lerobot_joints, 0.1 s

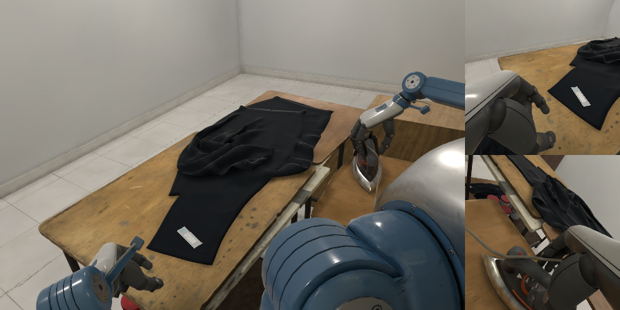R joints 72 42 -73 61 107 -68 -61, 871 -320 111, 0 0 -100, 31 95 0, 50, tips 21 31 177, 30 102 178, 6 102 178, -18 103 172, -39 106 155. L joints -18 16 55 139 59 -91 28, 427 506 159, 30 -49 -82, -85 -53 1, 20, tips 21 -37 176, 32 -96 178, 1 -61 105, -16 -57 94, -31 -55 85. Torso joints 269. Camera -124 370 778, 85 -13 -51, -18 -98 -7
{"right_j1.pos": 72.1, "right_j2.pos": 41.9, "right_j3.pos": -72.7, "right_j4.pos": 61.3, "right_j5.pos": 107.5, "right_j6.pos": -67.5, "right_j7.pos": -61.4, "right_grip.pos": 37, "right_thumb_x.pos": 21.3, "right_thumb_y.pos": 30.7, "right_thumb_z.pos": 176.5, "right_index_x.pos": 29.7, "right_index_y.pos": 102.2, "right_index_z.pos": 178.0, "right_middle_x.pos": 5.8, "right_middle_y.pos": 102.1, "right_middle_z.pos": 177.8, "right_ring_x.pos": -17.8, "right_ring_y.pos": 102.7, "right_ring_z.pos": 172.3, "right_little_x.pos": -39.4, "right_little_y.pos": 105.7, "right_little_z.pos": 155.4, "left_j1.pos": -17.8, "left_j2.pos": 16.3, "left_j3.pos": 55.2, "left_j4.pos": 138.5, "left_j5.pos": 58.8, "left_j6.pos": -91.0, "left_j7.pos": 28.3, "left_grip.pos": 15, "left_thumb_x.pos": 21.0, "left_thumb_y.pos": -37.5, "left_thumb_z.pos": 176.4, "left_index_x.pos": 31.6, "left_index_y.pos": -95.7, "left_index_z.pos": 178.3, "left_middle_x.pos": 0.6, "left_middle_y.pos": -61.4, "left_middle_z.pos": 105.0, "left_ring_x.pos": -16.0, "left_ring_y.pos": -57.3, "left_ring_z.pos": 94.0, "left_little_x.pos": -30.6, "left_little_y.pos": -55.0, "left_little_z.pos": 84.7, "t1.pos": 269.1}

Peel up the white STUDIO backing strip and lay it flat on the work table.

{"right_j1.pos": 72.8, "right_j2.pos": 42.1, "right_j3.pos": -72.5, "right_j4.pos": 61.8, "right_j5.pos": 107.3, "right_j6.pos": -68.1, "right_j7.pos": -60.7, "right_grip.pos": 43, "right_thumb_x.pos": 21.3, "right_thumb_y.pos": 25.2, "right_thumb_z.pos": 176.5, "right_index_x.pos": 29.7, "right_index_y.pos": 107.7, "right_index_z.pos": 178.0, "right_middle_x.pos": 5.8, "right_middle_y.pos": 107.6, "right_middle_z.pos": 177.8, "right_ring_x.pos": -17.8, "right_ring_y.pos": 108.2, "right_ring_z.pos": 172.3, "right_little_x.pos": -39.4, "right_little_y.pos": 111.2, "right_little_z.pos": 155.4, "left_j1.pos": -17.8, "left_j2.pos": 16.3, "left_j3.pos": 55.2, "left_j4.pos": 138.5, "left_j5.pos": 58.8, "left_j6.pos": -91.0, "left_j7.pos": 28.3, "left_grip.pos": 15, "left_thumb_x.pos": 21.3, "left_thumb_y.pos": -38.2, "left_thumb_z.pos": 176.3, "left_index_x.pos": 31.2, "left_index_y.pos": -95.1, "left_index_z.pos": 178.2, "left_middle_x.pos": 0.1, "left_middle_y.pos": -61.8, "left_middle_z.pos": 105.2, "left_ring_x.pos": -16.3, "left_ring_y.pos": -57.5, "left_ring_z.pos": 94.0, "left_little_x.pos": -29.3, "left_little_y.pos": -55.2, "left_little_z.pos": 84.5, "t1.pos": 269.2}
